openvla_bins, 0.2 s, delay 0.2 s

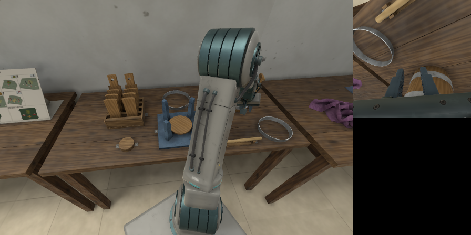R 359 -44 769, 36 41 84, -90 -7 42, 30. Base. Camera 678, 0 -70 -71

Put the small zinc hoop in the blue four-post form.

158 140 142 132 122 136 69 128 128 128
